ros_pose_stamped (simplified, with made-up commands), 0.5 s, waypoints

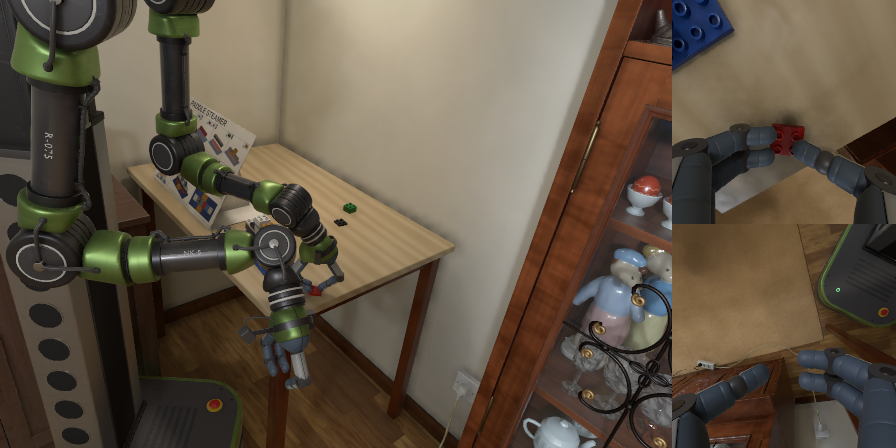R 370 -278 58, -1 -12 -99, -51 86 -9, 25, tips 0 -22 130, 12 20 130, -12 20 130. L 419 57 7, 0 0 -100, 100 -3 0, 15, tips 0 16 129, 12 -15 131, -12 -15 131. Base. Camera 384 -860 698, 7 87 -48, 99 -2 11
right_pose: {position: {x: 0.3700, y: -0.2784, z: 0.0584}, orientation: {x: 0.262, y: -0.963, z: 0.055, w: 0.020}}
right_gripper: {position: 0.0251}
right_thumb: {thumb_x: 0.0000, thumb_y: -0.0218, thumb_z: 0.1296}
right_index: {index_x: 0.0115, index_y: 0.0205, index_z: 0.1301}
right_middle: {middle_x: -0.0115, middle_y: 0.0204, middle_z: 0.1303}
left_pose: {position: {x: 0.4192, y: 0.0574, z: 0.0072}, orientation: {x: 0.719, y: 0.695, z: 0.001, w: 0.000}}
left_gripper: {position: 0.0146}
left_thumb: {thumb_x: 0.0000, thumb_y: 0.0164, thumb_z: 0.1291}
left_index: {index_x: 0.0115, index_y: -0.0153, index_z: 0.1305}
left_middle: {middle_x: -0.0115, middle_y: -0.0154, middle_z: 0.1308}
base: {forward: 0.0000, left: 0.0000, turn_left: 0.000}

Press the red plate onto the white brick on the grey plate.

right_pose: {position: {x: 0.3702, y: -0.2785, z: 0.0583}, orientation: {x: 0.262, y: -0.963, z: 0.055, w: 0.020}}
right_thumb: {thumb_x: 0.0000, thumb_y: -0.0220, thumb_z: 0.1287}
right_index: {index_x: 0.0115, index_y: 0.0200, index_z: 0.1303}
right_middle: {middle_x: -0.0115, middle_y: 0.0200, middle_z: 0.1304}
left_pose: {position: {x: 0.4135, y: 0.0646, z: 0.0397}, orientation: {x: 0.707, y: 0.708, z: 0.001, w: -0.001}}
left_gripper: {position: 0.0000}
left_thumb: {thumb_x: 0.0000, thumb_y: 0.0104, thumb_z: 0.1262}
left_index: {index_x: 0.0115, index_y: -0.0117, index_z: 0.1285}
left_middle: {middle_x: -0.0115, middle_y: -0.0113, middle_z: 0.1284}
